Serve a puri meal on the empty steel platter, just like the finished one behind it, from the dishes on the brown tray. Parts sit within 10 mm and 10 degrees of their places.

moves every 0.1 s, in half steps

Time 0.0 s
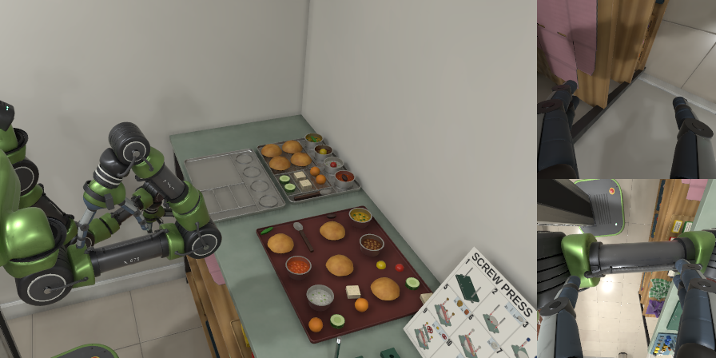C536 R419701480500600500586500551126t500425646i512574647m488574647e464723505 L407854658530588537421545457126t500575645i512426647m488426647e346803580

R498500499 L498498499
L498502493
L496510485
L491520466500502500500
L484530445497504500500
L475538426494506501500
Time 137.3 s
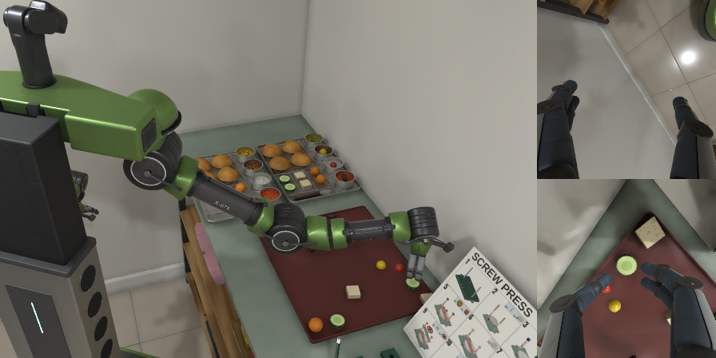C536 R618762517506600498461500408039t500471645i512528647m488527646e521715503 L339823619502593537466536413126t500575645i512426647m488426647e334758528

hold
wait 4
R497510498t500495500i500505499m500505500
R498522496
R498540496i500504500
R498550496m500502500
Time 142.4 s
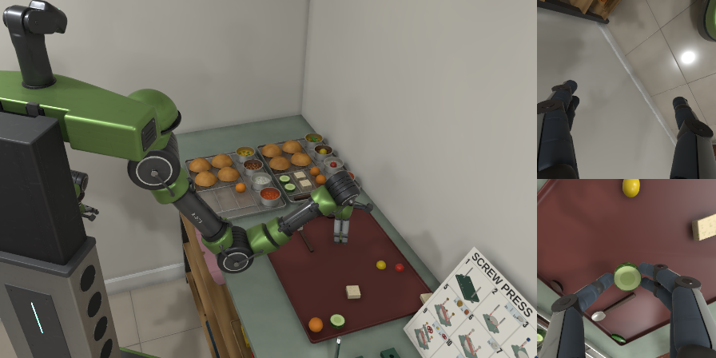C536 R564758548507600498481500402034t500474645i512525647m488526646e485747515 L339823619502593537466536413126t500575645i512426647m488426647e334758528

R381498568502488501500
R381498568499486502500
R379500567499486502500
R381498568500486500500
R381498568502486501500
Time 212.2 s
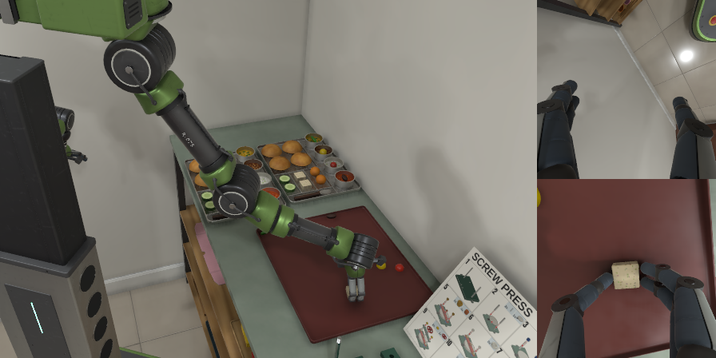C536 R572774507510600501508500400036t500473646i512527647m488526647e491682499 L339761619502593537466536413126t500575645i512426647m488426647e334696528

Rt500506500i500495500m500494500
Rt500501500i500495500m500499500
Rt500503499i500498500m500497499
Ri500499499
R498494499m500498499
R498484499
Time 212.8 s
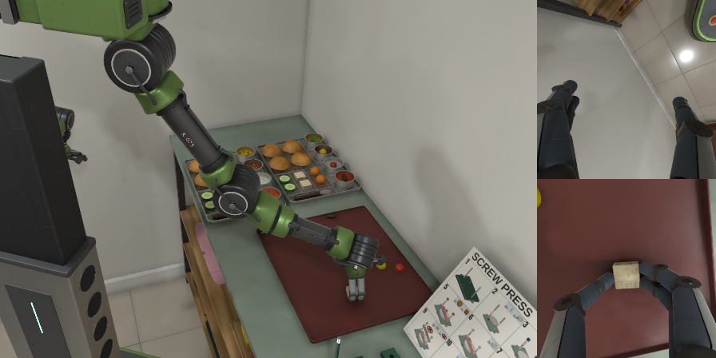C536 R572774507510600501508500400032t500475646i512525647m488525647e491682499 L339761619502593537466536413126t500575645i512426647m488426647e334696528

R495466504
R488446509500496500500
R472430524500488500500
R452422547500476500500
R433430569500466500500
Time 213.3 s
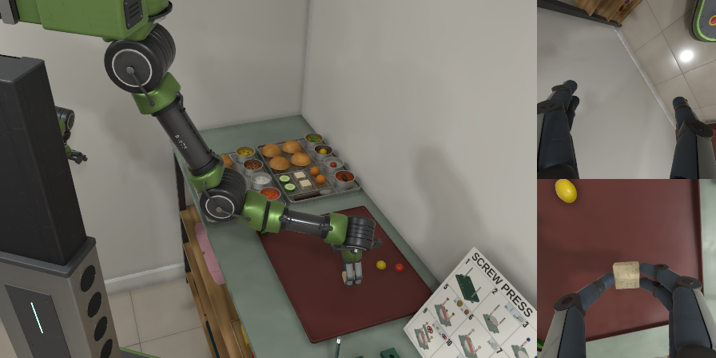C536 R568761512510599502517500401033t500475646i512525647m488525647e482687501 L339761619502593537466536413126t500575645i512426647m488426647e334696528

R418448586500458500500
R412468594502454501500
R408484596502454501500
R409494597502452501500
R407498597502452501500
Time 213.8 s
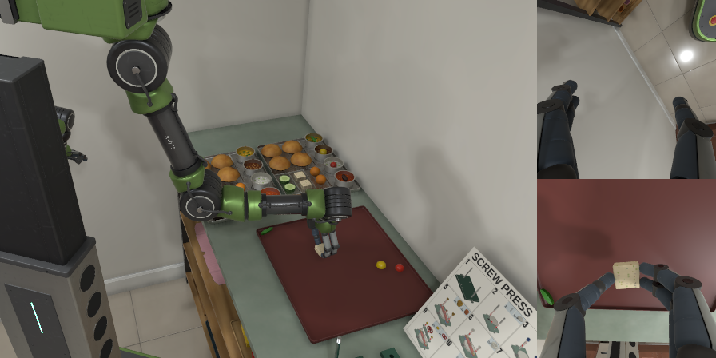C536 R549756533509599505549500413033t500475646i512525647m488525647e468692507 L339761619502593537466536413126t500575645i512426647m488426647e334696528

R408498599502452501500
R407498597502454501500
R409496597503452500500
R408498596503452500500
R409498597500452500500
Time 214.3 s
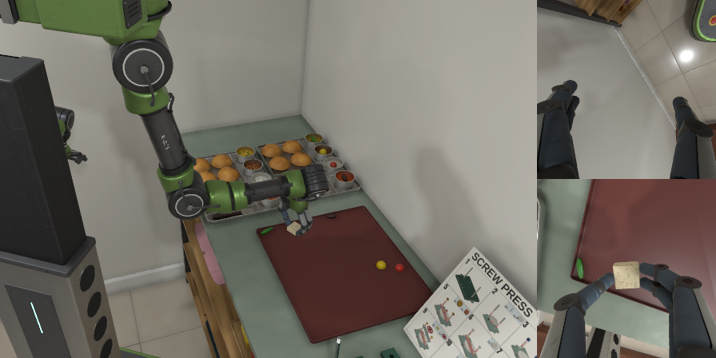C536 R529756555507599508576500435033t500475646i512525647m488525647e458694510 L339761619502593537466536413126t500575645i512426647m488426647e334696528

R408498596500454500500
R409496597502454501500
R409498597502452501500
R409498597502452501500
R409498597502452501500
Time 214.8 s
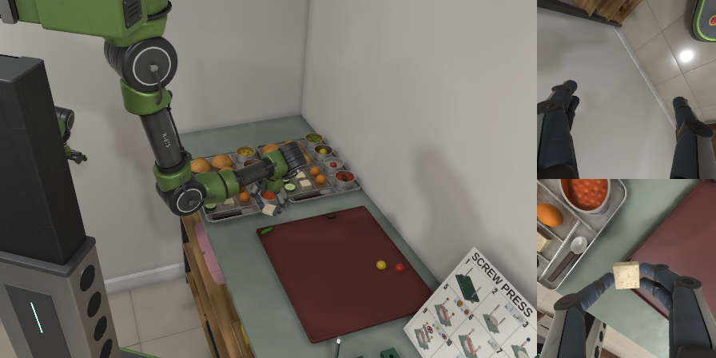C536 R512756574504599510593500463033t500475646i512525647m488525647e454695514 L339761619502593537466536413126t500575645i512426647m488426647e334696528

R408500596502454501500
R409504597502454501500
R409508597502452501500
R409514597502452501500
R409518597502452501500
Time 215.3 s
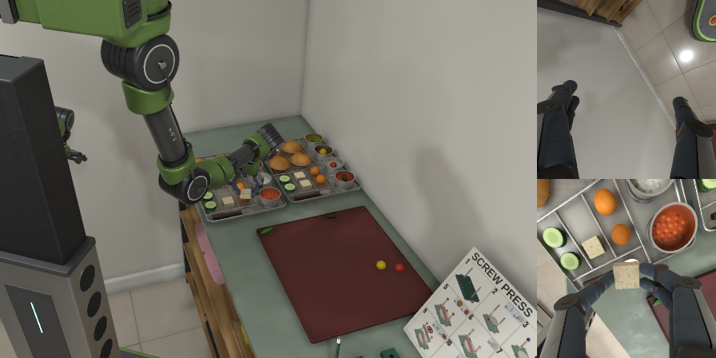C536 R492757595500599510600500498033t500475646i512525647m488525647e456693522 L339761619502593537466536413126t500575645i512426647m488426647e334696528

R408520599502454501500
R416516592502456501500
R427512577502462501500
R444506558503470500500
R460502540503480500500
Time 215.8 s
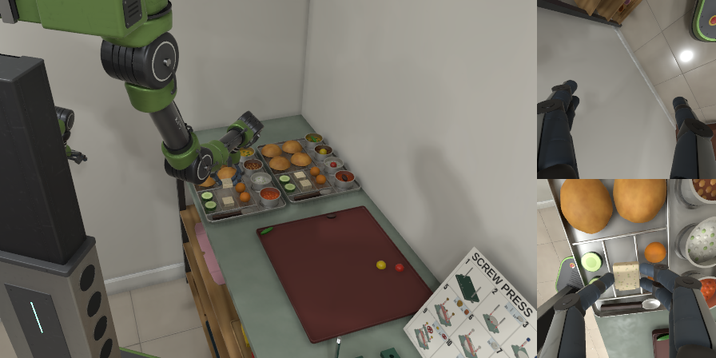C536 R474761615497599510595500530033t500475646i512525647m488525647e457689537 L339761619502593537466536413126t500575645i512426647m488426647e334696528

R476498522502488501500
R490498510
hold
R498498499500500500500
R500498497
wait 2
